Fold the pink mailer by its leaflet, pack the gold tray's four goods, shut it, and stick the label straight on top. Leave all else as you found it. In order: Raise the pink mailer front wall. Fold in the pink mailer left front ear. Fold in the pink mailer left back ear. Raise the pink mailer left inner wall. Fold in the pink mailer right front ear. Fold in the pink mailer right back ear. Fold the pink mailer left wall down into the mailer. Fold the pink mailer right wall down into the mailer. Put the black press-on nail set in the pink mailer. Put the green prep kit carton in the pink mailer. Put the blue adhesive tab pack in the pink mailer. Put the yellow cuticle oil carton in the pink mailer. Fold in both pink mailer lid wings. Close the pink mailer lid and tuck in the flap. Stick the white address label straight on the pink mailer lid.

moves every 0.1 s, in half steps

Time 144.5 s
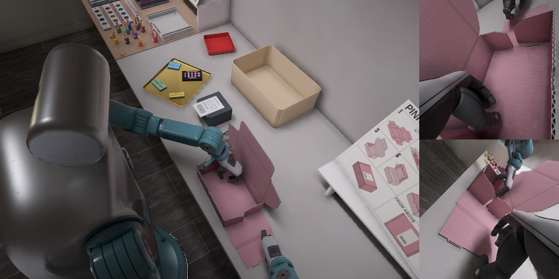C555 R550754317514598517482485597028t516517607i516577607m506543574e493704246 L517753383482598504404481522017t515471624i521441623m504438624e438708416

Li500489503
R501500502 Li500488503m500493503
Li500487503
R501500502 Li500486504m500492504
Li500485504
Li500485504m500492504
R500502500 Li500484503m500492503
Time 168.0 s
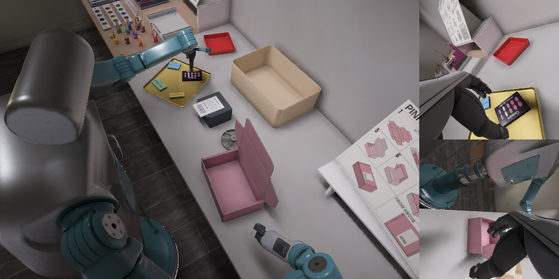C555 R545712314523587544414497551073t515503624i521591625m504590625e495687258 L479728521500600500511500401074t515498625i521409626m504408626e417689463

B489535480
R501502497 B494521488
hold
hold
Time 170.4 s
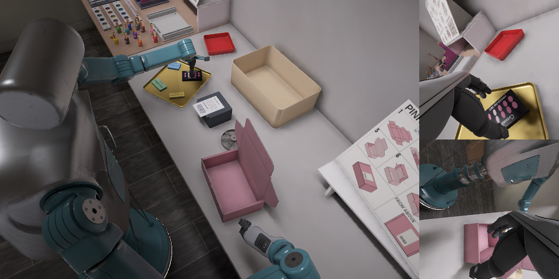C555 R537712316525587543416497554073t515503624i521591625m504590625e485687262 L479744526500600500506500400073t515497625i521409626m504409625e416693467

hold
hold
hold
L500514500
L500528500500502500500
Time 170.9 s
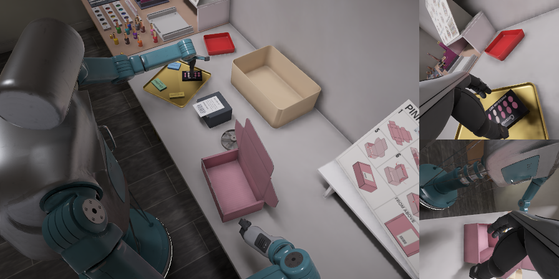C555 R537712316525587543416497554073t515503624i521591625m504590625e485687262 L479745526500600500506500400073t515497625i521409626m504409625e416693466

L500532500
L498528501
L500524500
L500522500
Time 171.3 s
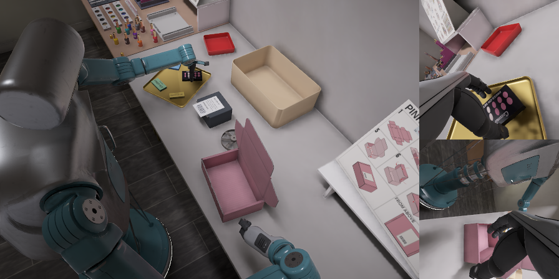C555 R537712316525587543416497554073t515503624i521591625m504590625e485687262 L479751526500600500505500400073t515497625i521409626m504409625e417694465

L500512500
L500504500
hold
Lt500496499i500503499m500506500
L500500500t500490499i500509499m500511500
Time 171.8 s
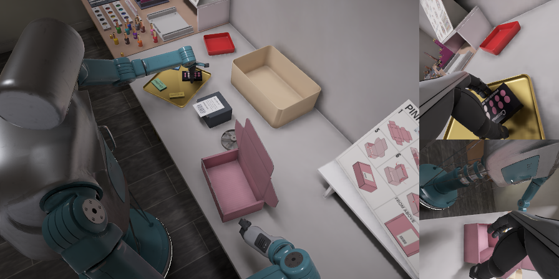C555 R537712316525587543416497554073t515503624i521591625m504590625e485687262 L479752526500600500505500400071t515496625i521410626m504410625e417694465

Lt500489500i500510500m500511500
Lt500497500i500502500m500501500
Lt500493500i500503500m500501500
Lt500489500i500505500m500503500
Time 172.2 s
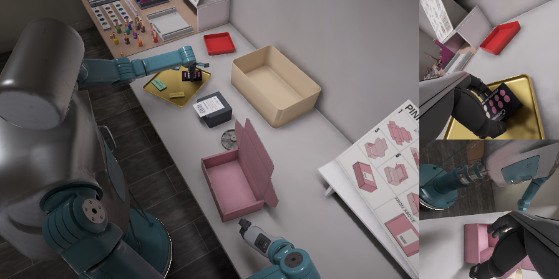C555 R537712316525587543416497554073t515503624i521591625m504590625e485687262 L479752526500600500505500400057t515488624i521417625m504416625e417694465

hold
Lt501490499i500507499m500506499
Lm500506499
hold
Lt500489499i500506500
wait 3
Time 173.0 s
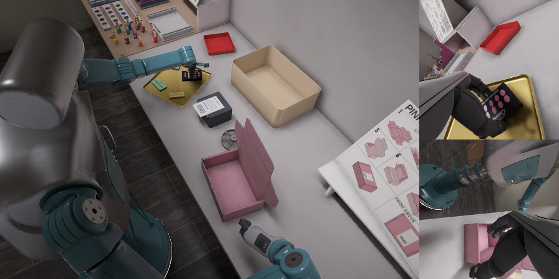C555 R537712316525587543416497554073t515503624i521591625m504590625e485687262 L479752526500600500505500400055t515488624i521418625m504418625e417694465

L500474500
L500446500500504500500
L500428500500516500500
L500420496500530500500
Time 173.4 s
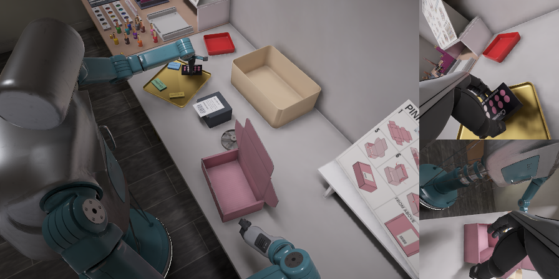C555 R537712316525587543416497554073t515503624i521591625m504590625e485687262 L479741526500600500497500400055t515488624i521418625m504418625e414693467

L504424482500536500500e454488528
L506438465500538500500
L509460451498538501500
L510478444498538501500
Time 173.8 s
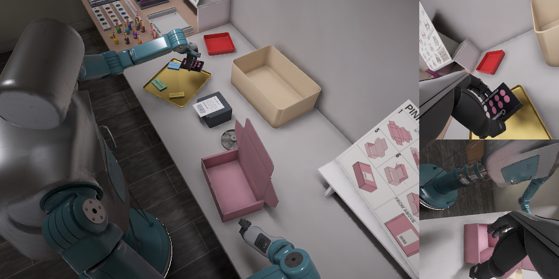C555 R537712316525587543416497554073t515503624i521591625m504590625e485688262 L481729518500600500469500405055t515488624i521418625m504418625e405692472

L511488434500538500500
L514494426500536500500
L514498419497536499500
L515502416497538499500
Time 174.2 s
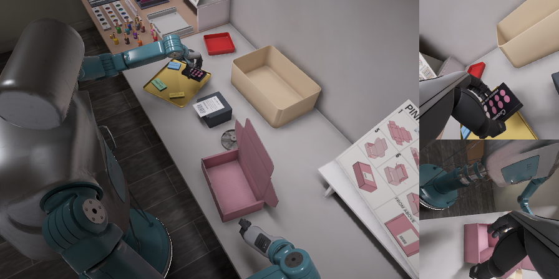C555 R537712316525587543416497554073t515503624i521591625m504590625e485688262 L484728501500600500444500417055t515488624i521418625m504418625e399694471

L517502415500538500500
L517500415500536500500
L516500413498536501500
L514500414498538501500e498502497
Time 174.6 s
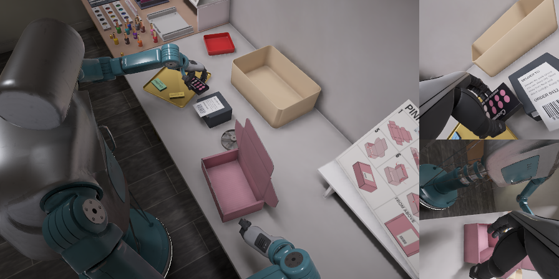C555 R537712316525587543416497554073t515503624i521591625m504590625e485688262 L487728483500600500423500436055t515488624i521418625m504418625e397696470

L515500416498538501500e501502497
L515500416500538500500e506504494
L516500413499536498500
L517500415497536499500
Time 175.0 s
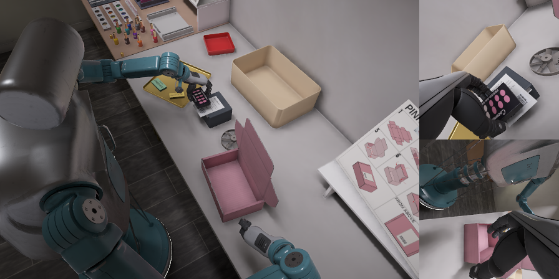C555 R537712316525587543416497554073t515503624i521591625m504590625e485687262 L490728464500600500408500460055t515488624i521418625m504418625e398697468

L517500415498538501500
L517500415500538500500
L514500414500536500500
L514500414500536500500
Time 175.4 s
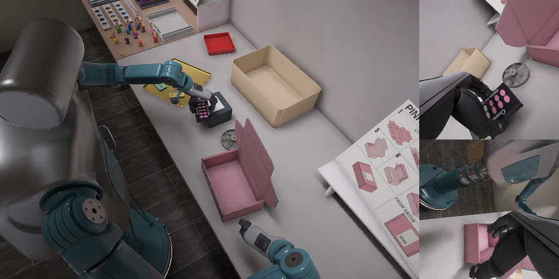C555 R537712317525587543416497554073t515503624i521591625m504590625e485687262 L494728446500600501401500487055t515488624i521418625m504418625e403699465

L517498415498538501500
L518500417498538501500
L520500418499538498500
L522500417499536498500
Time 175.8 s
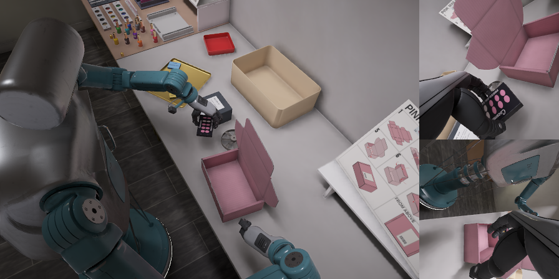C555 R537712317525587543416497554073t515503624i521591625m504590625e485687262 L497728430500600500401500512055t515488624i521418625m504418625e410701461

L525500417500536500500
L528500418500538500500
L531500421498538501500
L534498421498536501500
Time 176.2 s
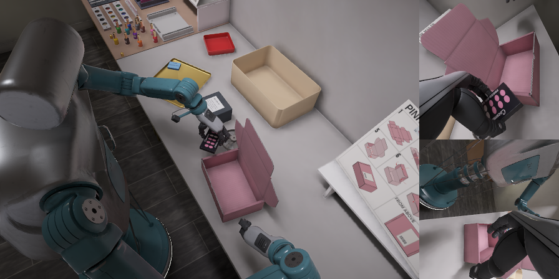C555 R537712317525587543416497554073t515503624i521591625m504590625e485687262 L504728410499600500409499542055t515488624i521418625m504418625e421701455

L536498420499536498500
L537500422499536498500
L538500424500538500500
L539500423500538500500
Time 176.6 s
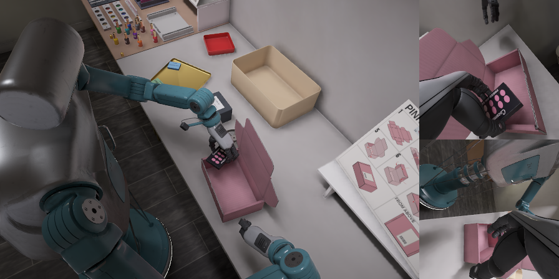C555 R537712317525587543416497554073t515503624i521591625m504590625e485687262 L513728393500600500425499566055t515488624i521418625m504418625e434698446

L538500421500536500500
L538498421499536498500
L537498422499536498500
L536506425500536500500e554456437
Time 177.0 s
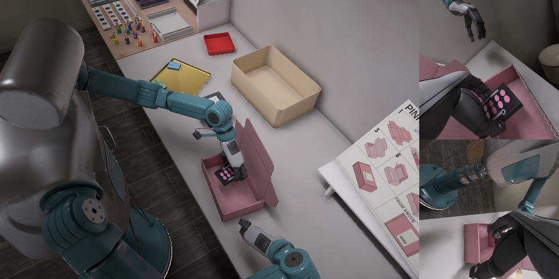C555 R537712317525587543416498554073t515503624i521591625m504590625e485687262 L521728376500600500445500584055t515488624i521418625m504418625e447691433

L529526438500530500500e545456445
L523550455499522498500e531466453
L511574475497512499500e515484466
L505584493e507496476
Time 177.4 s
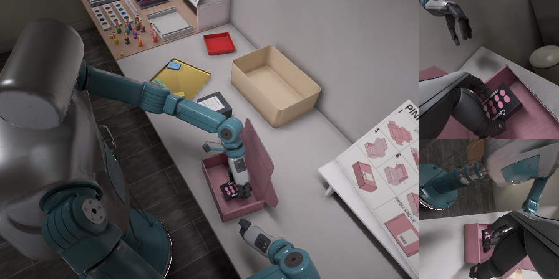C555 R537712316525587543416497554073t515503624i521591625m504590625e485687262 L525740367500600500458500591055t515488624i521418625m504418625e454684422

L501572502e502502483
L501550502e501500486
L500536500e501498486
L500528500t500492500i499505500m500504500e501498486
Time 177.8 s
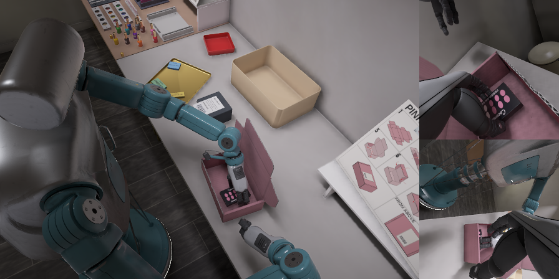C555 R537712316525587543416497554073t515503624i521591625m504590625e485688262 L525751367500600499458500591055t515488624i521418625m504418625e455684418

L501516502t500497500i500502500m500501500e501498493
L500506500t500501500i500499500m500499500e501500497
Lt500501500i500498500
Lt500502500i500498500m500498500
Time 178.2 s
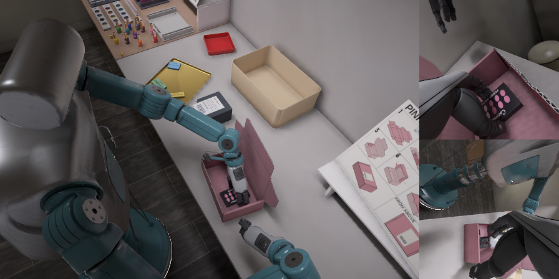C555 R537712316525587543416497554073t515503624i521591625m504590625e485688262 L525752367500600500458500591059t515490624i521416625m504417625e455684417

Lt500502500i500497500m500497500
Lt500505500i500496500m500495500
Lt500504500m500497500
Lm500498500
hold
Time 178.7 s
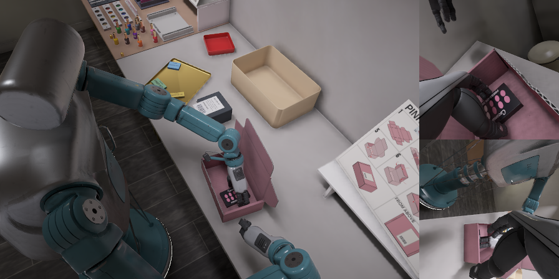C555 R537712316525587543416497554073t515503624i521591625m504590625e485688262 L525752367500600500458500591067t515494625i521412625m504412625e455684417

hold
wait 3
L500472500e505484525
L500440500e508472543
L499416503
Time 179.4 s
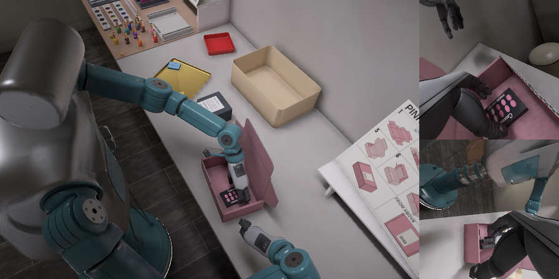C555 R537712317525587543416497554073t515503624i521591625m504590625e485687262 L525744367500600500458500591067t515494625i521412625m504412625e456681422

L497406506500498500500
L484416529500490500500
L470440558501480502500
L458470581501472502500
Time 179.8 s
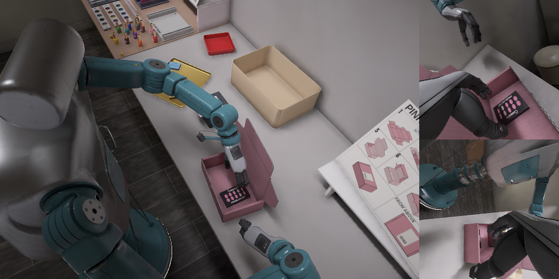C555 R537712317525587543416497554073t515503624i521591625m504590625e485687262 L521728376500600501448500586067t515494625i521412625m504412625e455674438

L454490590498468501500
L451500594498468501500
L451502596500468500500
L451500596501466502500
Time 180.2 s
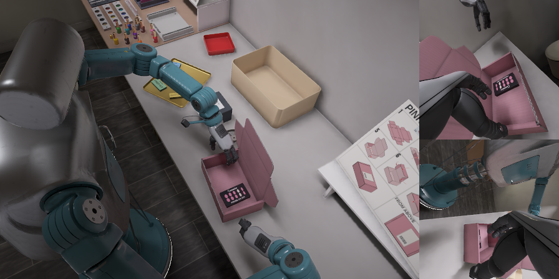C555 R537712316525587543416497554073t515503624i521591625m504590625e485687262 L512728394501600500431500573067t515494625i521412625m504412625e441675459

L451500596499466503500
L456500598498466501500
L457502600500466500500
L459500599501466502500
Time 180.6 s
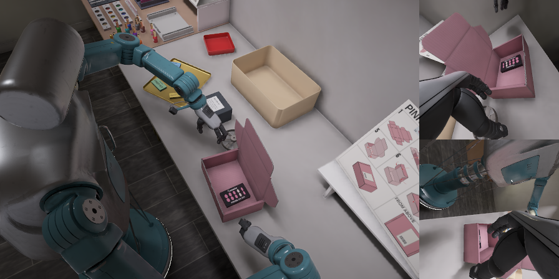C555 R537712317525587543416497554073t515503624i521591625m504590625e485687262 L500728418501600500413501550067t515494625i521412625m504412625e424674474

L460500600501468502500e426482544
L463500601500468500500e427478538
L465502602500466500500e429480533
L467502601501466502500
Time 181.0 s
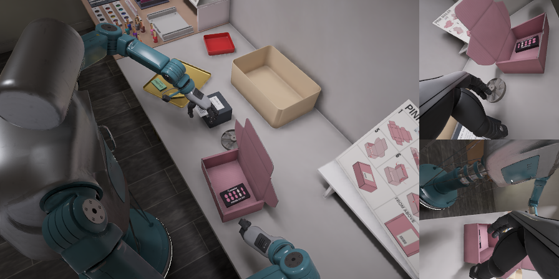C555 R537712317525587543416497554073t515503624i521591625m504590625e485688262 L493728437501600500404501529067t515494625i521412625m504412625e408670482

L465500602501466502500
L460500600500466500500
L456500598500468500500t500498500i500503500m500503500
L451500596500468500500t500495500i500505500m500505500
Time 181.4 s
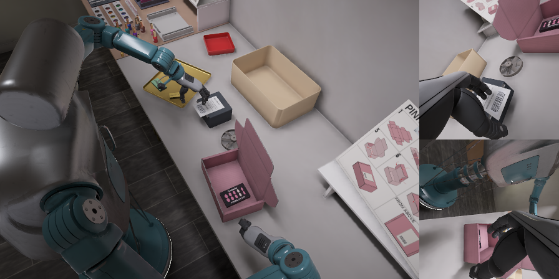C555 R537712316525587543416497554073t515503624i521591625m504590625e485688262 L483728462500600500400500502065t515494625i521414625m504413625e393666486

L447500594500466500500m500505500
L441500590501464502500t500496500i500505500m500505500
L436500586501464502500t500501500i500501500m500501500
L432500584500466500500t500496500i500503500m500502500
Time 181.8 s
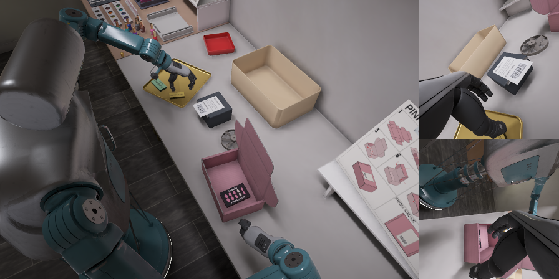C555 R537712316525587543416497554073t515503624i521591625m504590625e485688262 L470728481500600500403500475057t515490625i521418625m504418626e379659487

L429500581500466500500t500499500i500501500
L425500579500466500500i500502500
L425504574501466502500t500495500i500504500m500503500
L429510570501464502500t500499500i500499500m500500499
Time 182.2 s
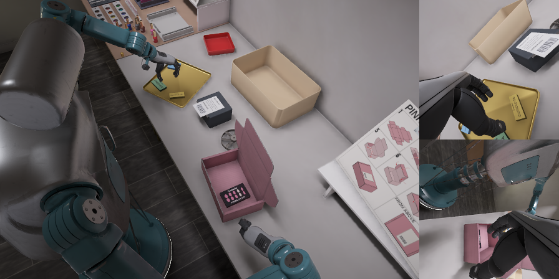C555 R537712316525587543416497554073t515503624i521591625m504590625e485688262 L454728498500600500413500451051t515487625i521421625m504420626e367651485

L434520567500464500500i500499500
L444538559502472499500m500499500
L451554548503484501500
L471560530500492500500
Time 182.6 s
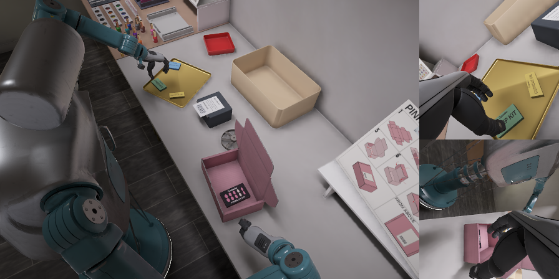C555 R537712316525587543416497554073t515503624i521591625m504590625e485688262 L443736509500600500422500437053t515487625i521419625m504419625e363648484

L486556512
L497534502
hold
L500500500
hold
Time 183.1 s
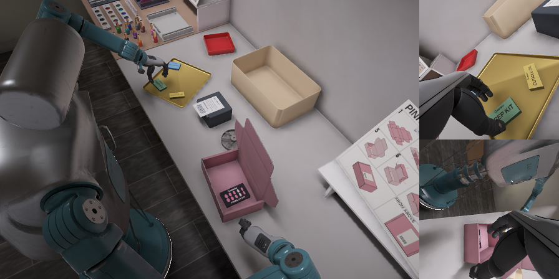C555 R537712316525587543416497554073t515503624i521591625m504590625e485688262 L441743510500600500423500436053t515487625i521419625m504419625e365651485

L500502500
L498514501501502502500
L495528503
L494532501500502500500
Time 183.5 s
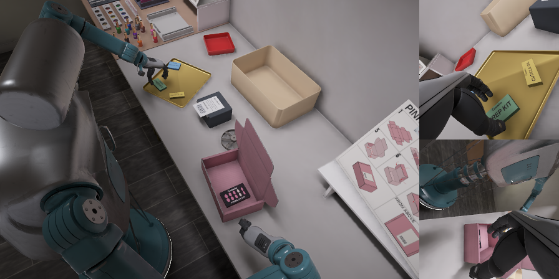C555 R537712316525587543416497554073t515503624i521591625m504590625e485688262 L441747510500600500422500437053t515487625i521419625m504419625e366653485

L496528500
L497526499
L500522500
L500512500
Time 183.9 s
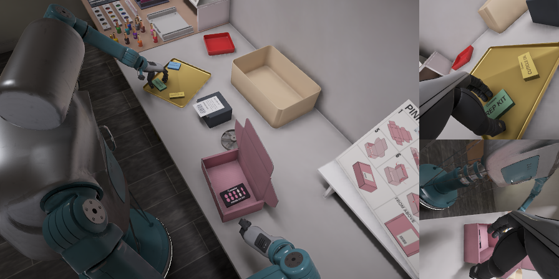C555 R537712316525587543416497554073t515503624i521591625m504590625e485688262 L440752510500600500422500437053t515487625i521419625m504419625e368656485

L500504500
hold
Lt500497500i500503500m500503500
Lt500492500i500508500m500508500
Lt500499500i500502500m500502500
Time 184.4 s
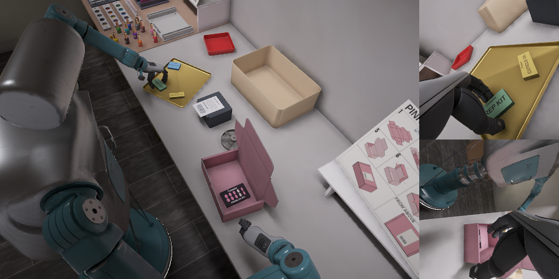C555 R537712316525587543416497554073t515503624i521591625m504590625e485688262 L440753510500600500422500437044t515483625i521424626m504424625e368656485

Lt500494499i500503499m500501499
Lt500499500i500502500m500502500
Lt500496500i500505500m500505500
Lt500496500
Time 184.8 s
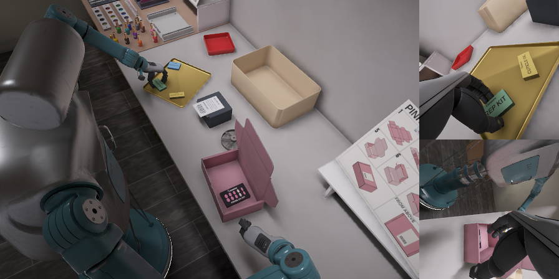C555 R537712316525587543416497554073t515503624i521591625m504590625e485688262 L440753510500600500422500437039t515481624i521427625m504427625e368656485

Lt500495500i500505500m500505500
Lt500500499i500501500m500501500
Lt500496499i500502499
Lt500492499i500504499m500501499
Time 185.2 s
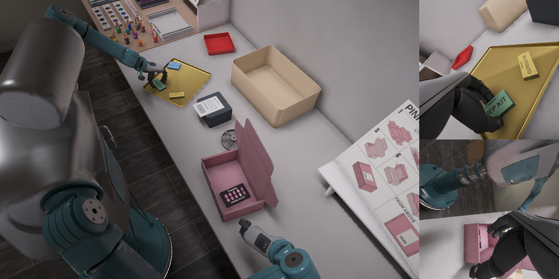C555 R537712316525587543416497554073t515503624i521591625m504590625e485688262 L440752510500600500422500437036t515480624i521429625m504428625e368656485

Lt501489499i500506499m500503499
hold
Lt501490498i500507499m500505499
Li500508499
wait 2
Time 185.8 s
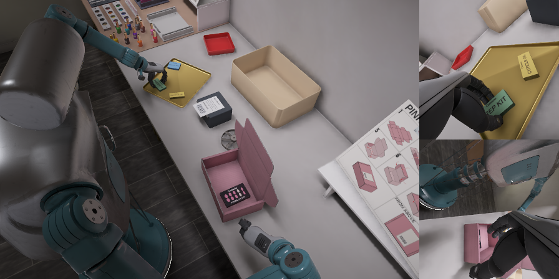C555 R537712316525587543416497554073t515503624i521591625m504590625e485688262 L440752510500600500422500437034t515478624i522430626m504429625e368656485

hold
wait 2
L500472500
L500442500500504500500
L503414498500516500500
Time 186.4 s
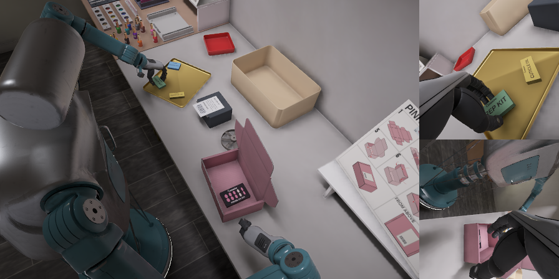C555 R537712317525587543416497554073t515503624i521591625m504590625e485688262 L440746511500600500421500438034t515478624i522430626m504429625e365652485

L509404491500530500500
L527418474500536500500
L547444453500538500500
L565470436498538501500
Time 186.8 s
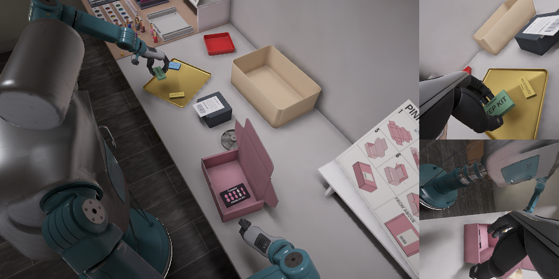C555 R537712316525587543416497554073t515503624i521591625m504590625e485688262 L446729505500600500409500459034t515478624i522430626m504429625e362646483

L575488429498538501500
L577498425500536500500
L579500424500534500500e552542512
L577500420499534498500
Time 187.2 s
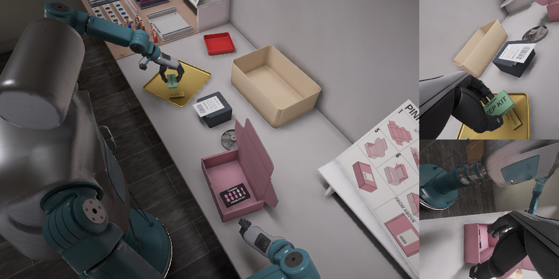C555 R537712317525587543416497554073t515503624i521591625m504590625e485687262 L460728491500600500402500481034t515478624i522430626m504429625e371654486

L576498419499534498500
L570502415500536500500
L566500413500536500500
L560500407500534500500
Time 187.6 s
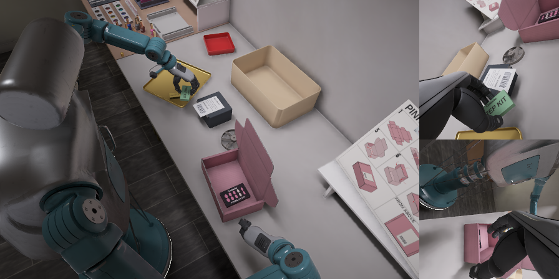C555 R537712317525587543416497554073t515503624i521591625m504590625e485687262 L478728471500600500401500511034t515478624i522430626m504429625e385663487

L556500404499534498500e570528493
L551500403499534498500
L545500399500534500500
L538500396500534500500
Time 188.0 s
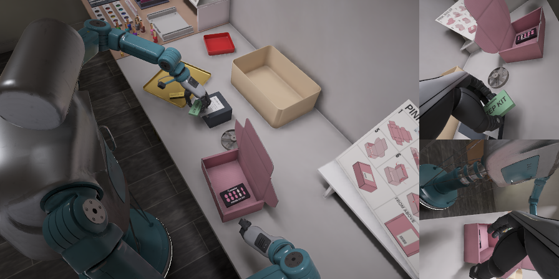C555 R537712317525587543416497554073t515503624i521591625m504590625e485688262 L489728450500600500407500536034t515478624i522430626m504429625e400669484

L536498397500534500500
L536500397500534500500
L536500397499534498500e577514466
L538500396499534498500
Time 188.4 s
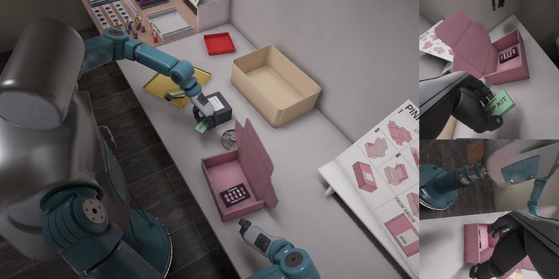C555 R537712317525587543416497554073t515503624i521591625m504590625e485688262 L497728427500600500419500559034t515478624i522430626m504429625e416674478

L544498398500534500500
L547500400500534500500
L551500403499534498500
L551500403500534500500
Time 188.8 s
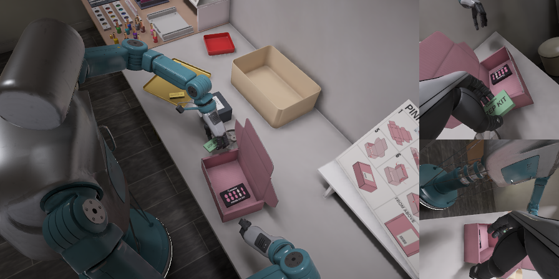C555 R537712316525587543416497554073t515503624i521591625m504590625e485688262 L506728408500600500434500575034t515478624i522430626m504429625e434676465

L553502406500532500500
L549520415499530498500
L542542431499524498500
L523570460500514500500
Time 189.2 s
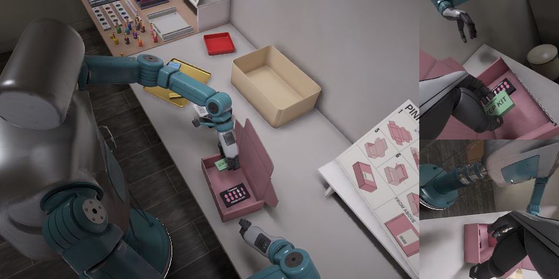C555 R537712316525587543416497554073t515503624i521591625m504590625e485688262 L518732387500600500456500590034t515478624i522430626m504429625e449679447

L508588486e505530456
L502578499
L501554502
L500540500
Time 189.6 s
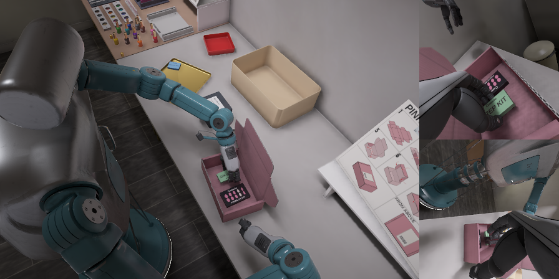C555 R537712317525587543416497554073t515503624i521591625m504590625e485687262 L519748385500600500458500591034t515478624i522430626m504429625e449684439

L501532502t501492499i499505499m500502500
L501518502t500497500i500502500m500501500
Lt500501500i500499500m500499500
Lt500501500i500499500
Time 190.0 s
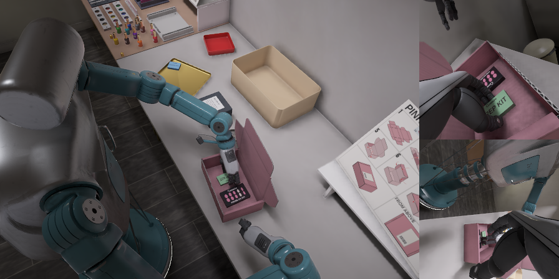C555 R537712316525587543416497554073t515503624i521591625m504590625e485687262 L519752385500600500457500590036t515479625i521429626m504429625e449686437

Lt500502500i500498500m500498500
Lt500502500i500498500m500497500
Lt500505500i500494500m500495500
Lt500503500
